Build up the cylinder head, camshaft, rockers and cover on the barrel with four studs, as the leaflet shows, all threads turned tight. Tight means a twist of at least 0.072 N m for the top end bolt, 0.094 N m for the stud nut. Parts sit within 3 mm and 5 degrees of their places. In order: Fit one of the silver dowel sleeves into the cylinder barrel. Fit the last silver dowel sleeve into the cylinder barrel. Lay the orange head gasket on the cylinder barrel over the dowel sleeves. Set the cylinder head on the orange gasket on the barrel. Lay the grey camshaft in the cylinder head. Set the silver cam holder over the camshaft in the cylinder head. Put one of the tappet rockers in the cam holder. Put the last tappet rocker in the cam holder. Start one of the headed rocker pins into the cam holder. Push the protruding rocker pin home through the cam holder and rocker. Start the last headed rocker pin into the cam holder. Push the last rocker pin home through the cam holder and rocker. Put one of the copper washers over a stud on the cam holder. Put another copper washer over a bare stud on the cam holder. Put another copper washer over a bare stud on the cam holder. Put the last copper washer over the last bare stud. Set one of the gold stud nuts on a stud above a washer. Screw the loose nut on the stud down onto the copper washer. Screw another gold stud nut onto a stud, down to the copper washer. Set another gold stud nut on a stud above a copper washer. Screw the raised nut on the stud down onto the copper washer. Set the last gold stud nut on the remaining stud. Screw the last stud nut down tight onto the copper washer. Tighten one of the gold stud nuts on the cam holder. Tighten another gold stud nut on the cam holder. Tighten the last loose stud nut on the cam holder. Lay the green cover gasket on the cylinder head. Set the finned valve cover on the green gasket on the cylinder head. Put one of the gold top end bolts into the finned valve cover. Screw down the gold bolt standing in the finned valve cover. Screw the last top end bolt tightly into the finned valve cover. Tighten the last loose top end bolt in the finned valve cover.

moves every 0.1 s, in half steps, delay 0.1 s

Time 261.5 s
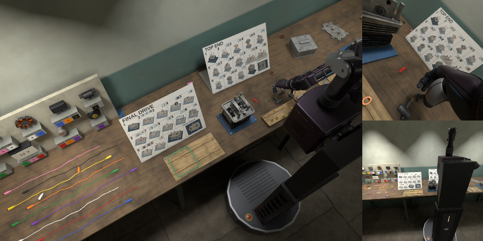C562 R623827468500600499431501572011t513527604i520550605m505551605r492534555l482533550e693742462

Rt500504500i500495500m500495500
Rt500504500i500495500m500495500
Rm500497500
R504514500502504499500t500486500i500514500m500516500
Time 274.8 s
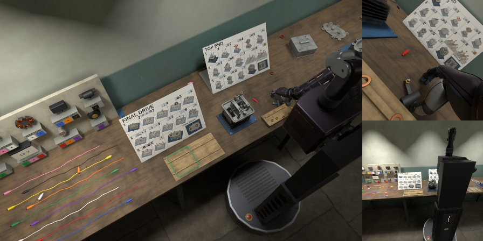C562 R628847470498600502439497579054t513506604i520572605m505573605r492534555l482533550e688754460

hold
hold
hold
hold
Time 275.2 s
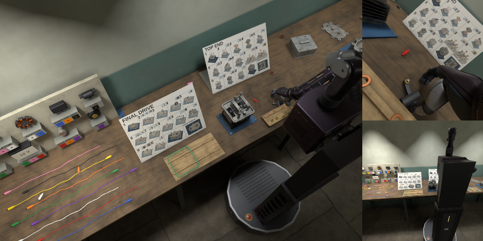C562 R628847470498600502439497579054t513506604i520572605m505573605r492534555l482533550e688754460

hold
hold
hold
hold
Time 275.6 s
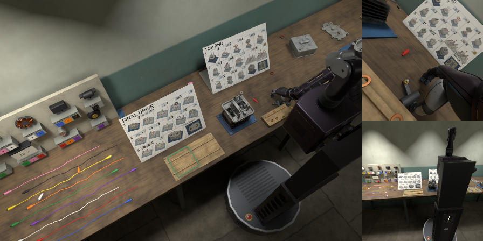C562 R628847470498600502439497579054t513506604i520572605m505573605r492534555l482533550e688754460

hold
hold
hold
hold
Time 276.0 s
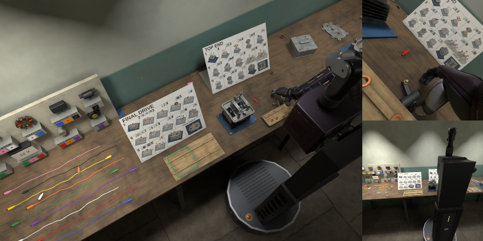C562 R628847470498600502439497579054t513506604i520572605m505573605r492534555l482533550e688754460

hold
hold
hold
R499482498
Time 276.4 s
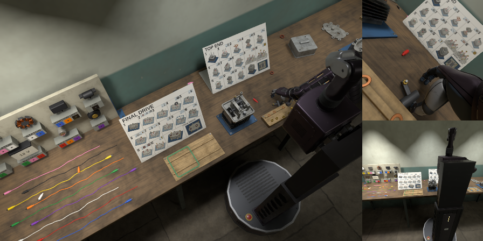C562 R628847470498600502439497579054t513506604i520572605m505573605r492534555l482533550e688754460

R499464498
R499458498
R499462498
R499478498
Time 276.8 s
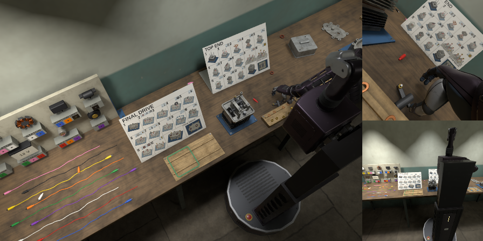C562 R628840470498600502439497579054t513506604i520572605m505573605r492534555l482533550e691751460

hold
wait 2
R497498499
R498498496500492500500t500499500i500501500m500501500
R496500493500476500500
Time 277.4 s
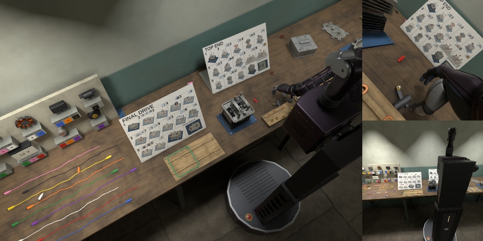C562 R628839470498600502439497579054t513506604i520572605m505573605r492534555l482533550e692749459

R497500490500464500500
R497498490500460500500e505484502
R497498490500458500500e502486504
R495500491500458500500e502486504
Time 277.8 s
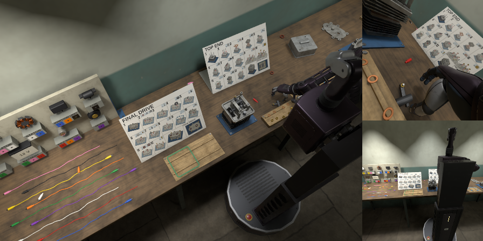C562 R628838468497600502422497563056t513505604i520573605m505573605r492534555l482533550e693747459

R495500489500460500500e500488504
R496500488500460500500e496488506
R496498488500460500500
R495498491500460500500
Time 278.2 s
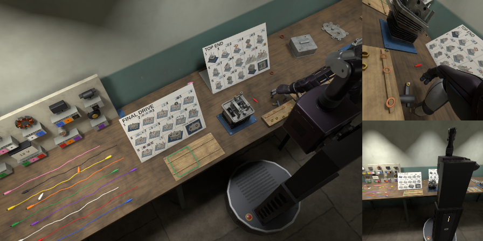C562 R627839466497600501407497536056t513505604i520573605m505573605r492534555l482533550e693744461

R495500489500460500500
R495500489500460500500
R496500488500460500500
R497498490502460499500
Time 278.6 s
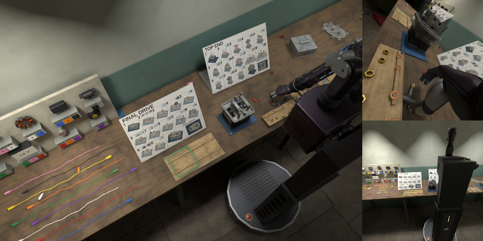C562 R627839464497600500400497506056t513505604i520573605m505573605r492534555l482533550e691742462

R498498492499470498500
R497498495499486498500
hold
R497500499
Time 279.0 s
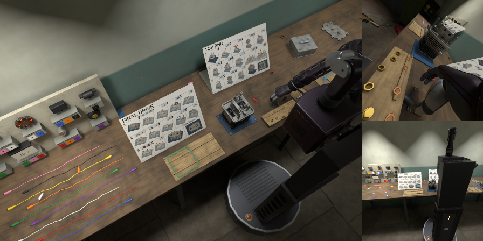C562 R626838463497600500401497485056t513505604i520573605m505573605r492534555l482533550e688741465

hold
hold
hold
R499514498
R498530496
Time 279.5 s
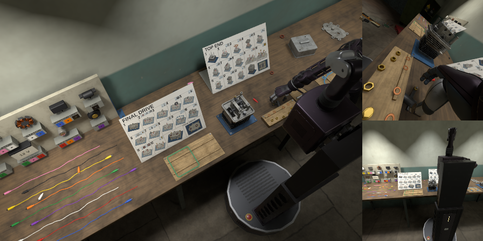C562 R626839463497600500401497485056t513505604i520573605m505573605r492534555l482533550e688741465

R498532496
R499526498
R499520498
R499516498
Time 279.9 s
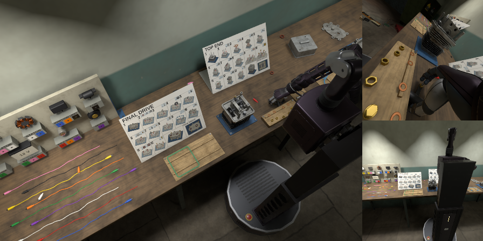C562 R626846462497600500401497485056t513505604i520573605m505573605r492534555l482533550e687747463

R497510499
hold
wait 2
Rt500506500i500494500m500495500
hold
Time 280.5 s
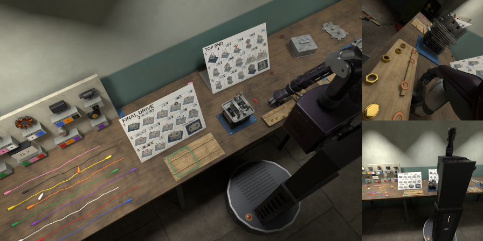C562 R626847462497600500401497485056t513505604i520573605m505573605r492534555l482533550e687750463

Ri500494500m500495500
Rt499505500i500495500m500495500
Ri500495500m500495500
Rt500499500i499500500m500495500
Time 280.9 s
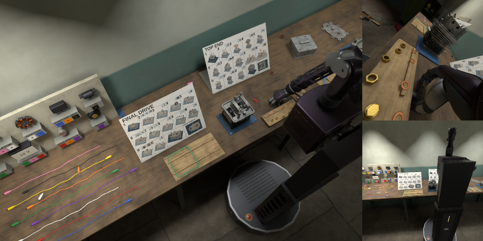C562 R626847462497600500401497485045t513510604i520567605m505568605r492534555l482533550e687750463

Rt501504500i499499500m500499499
Rt501510499i499497500m500498499r500500498l500500498
Rt501511499l501500498
Rt500510499i500495500m500496499r500500497
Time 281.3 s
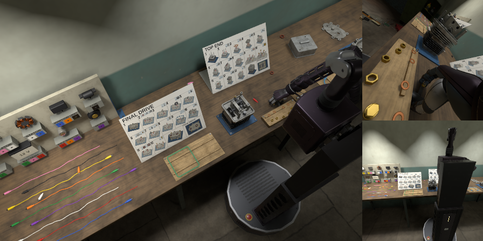C562 R626847462497600500401497485043t513511604i520566605m505567605r492534555l482533550e687750463

Ri500494499m500494499l501500498
Rr500500498
Rr500500498l500500498
R499494498t500509499i499498500r499500498l500500498
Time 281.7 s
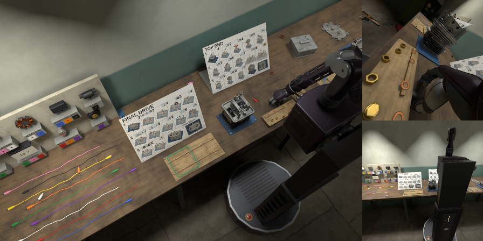C562 R626847462497600500401497485041t513512604i521564605m504567605r492534552l483533547e687750463

R498484501
R496476502t500510499m501493499r500500498l500500498
R496472502
R496478502
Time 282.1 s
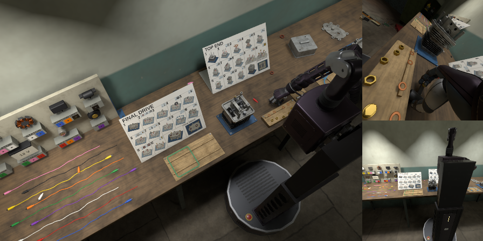C562 R626845463497600500401497485040t513513604i520563605m504567605r492533550l482533545e687747463

Ri499497500m501492498r500501499l500501499
hold
R499498498
R499498498
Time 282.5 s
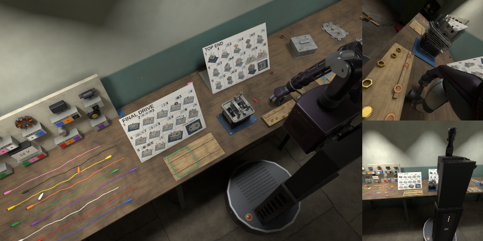C562 R626842463497600500401497485039t513513604i520563605m505567605r492534548l482534544e687745464

R496486500i499499500r499501499l500501499
R493464504500498500500
R483446502500490500500
R472440494500476500500
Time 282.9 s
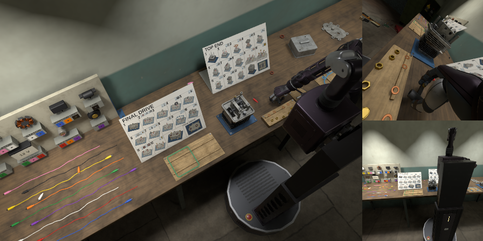C562 R625838464497600500401497484039t513513604i520562605m505567605r491535548l482535543e687741465

R463440485500466500500
R460442480501462497500e462452522
R460446478501460497500e460460518
R461448477501460497500e462462517
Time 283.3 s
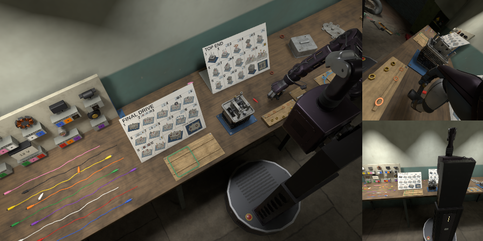C562 R618826461497600500407497463039t513513604i520562605m505567605r491535547l482535543e679730470

R461448477500460500500e470470511
R461448477500460500500e471478508
R459446476499460498500e472486507
R459446476501460497500e476496506
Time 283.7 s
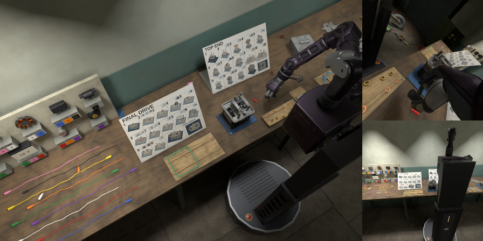C562 R610814457498600499423498437039t513513604i520562605m505567605r491535547l482535543e671722473

R460448475502460499500e476498506
R461448477500462500500e476500506
R460448475499462498500e465500507
R460448475501460497500
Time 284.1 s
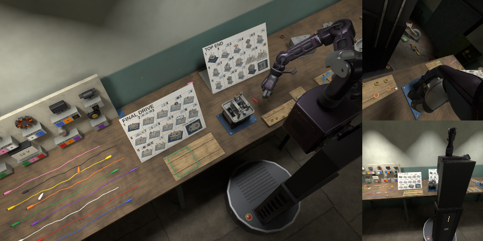C562 R601803452500600500445500416039t513513604i520562605m505567605r491535547l482535543e666721475

R459452476500460500500
R459456476500460500500
R461466477502462499500
R460476475502460499500
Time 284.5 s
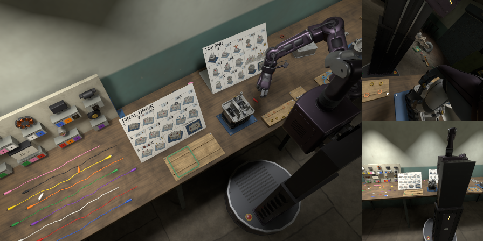C562 R593793448501600500473501404039t513513604i520562605m505567605r491535547l482535543e654718476

R460486475500460500500
R460492475500460500500
R460500475502460499500t498509499i501499500m499492499r500501499e427498488
R460510475502460499500e422502484
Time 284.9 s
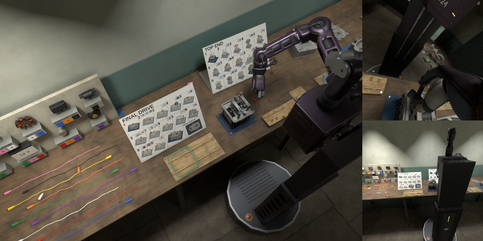C562 R584789443501600501503501400039t513513604i520562605m505567605r491535547l482535543e639718475

R460518475502462499500e425508480
R460522475502462499500t500508499i499498499m500492498e430518477
R460528475503460501500
R460532475503460501500
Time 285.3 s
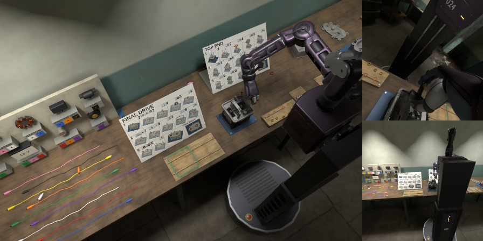C562 R576793438501600502532502405038t512513604i520561605m504567606r491536547l482535543e623720471

R469526480502470499500
R486510489500486500500
hold
hold
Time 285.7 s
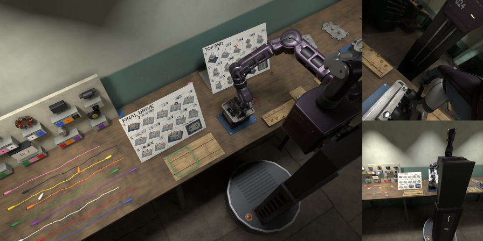C562 R569798435501600503552502415038t512513605i520560605m504567606r491536547l482535543e612725466

hold
hold
R501500497
hold
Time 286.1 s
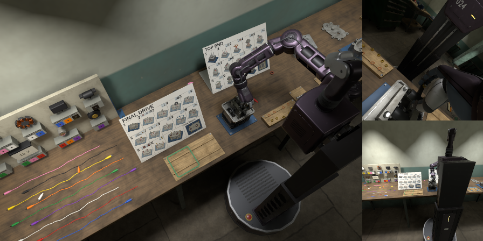C562 R570798435500600503552503415038t512513605i520560605m504567606r491536547l482535543e612725466

hold
hold
R500508496503498501500
R499518494504494503500
R500522496
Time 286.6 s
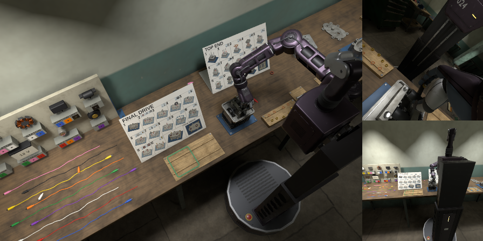C562 R570799435500600504552503415038t512513605i520560605m504567606r491536547l482535543e612725466

R499520498
R499512498
hold
hold
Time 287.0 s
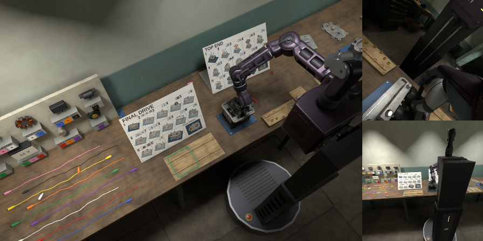C562 R570803435499600505554504416038t512513605i520560605m504567606r491536547l482535543e611728465

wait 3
R498500496
R498502496
R501504497
R501506497
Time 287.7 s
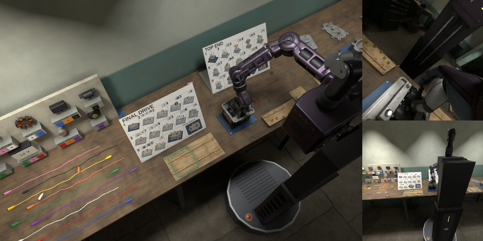C562 R570803434499600505554504416038t512513605i520560605m504567606r491536547l482535543e611728465

R501506497
R499504498
hold
hold
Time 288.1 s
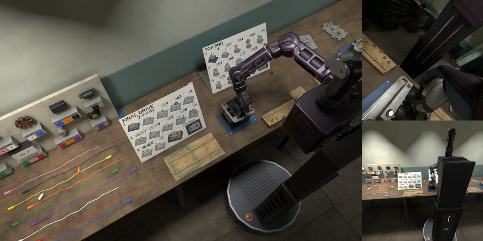C562 R570804435499600505554504416038t513513605i520560604m504567606r491536547l482535543e611729465

R501500497
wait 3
R498502496
R499506498
R501510497t498509498i500501500
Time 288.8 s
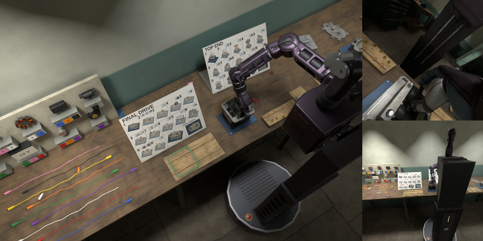C562 R570805434499600504554504416038t513513605i520560604m504567606r491536547l482535543e611729465

R501510497
R499510498
R499510498
R499510498
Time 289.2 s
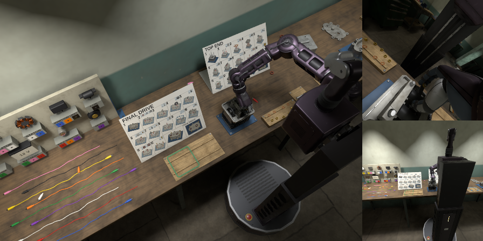C562 R570808435499600504554504416038t512514604i520561605m504567606r491536547l482535543e610731465

R500508496
R500504496t500508499i500499500
R501498497
hold
hold
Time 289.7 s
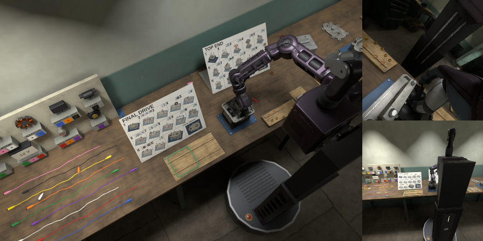C562 R570808435499600505554505416038t512513604i520560605m504567605r491536547l482535543e610731465

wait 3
Rt500505500m500496499
Rt500501500m500499500
Rt500498500i500502500m500502500
Rt500497500i500503500m500503500
Rt500498500
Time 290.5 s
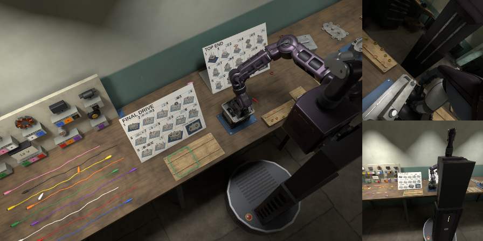C562 R570808435499600505554504416040t512511604i520560605m504568605r491536547l482535543e610731465

Rm500501500
R500498496t500501500i500504500m500499500r500500501l501498502
R500494496i500505501m501499500r500498505l500499504
R500484496m501499500r500499504l500499504
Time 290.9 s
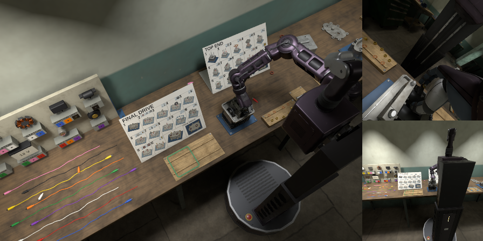C562 R570808434499600505554504416045t512510604i520565605m504569605r491536547l482534543e610731465

R501474497
R501454497r500498503
R499428498r500498503l500500501
R501432497e503446501
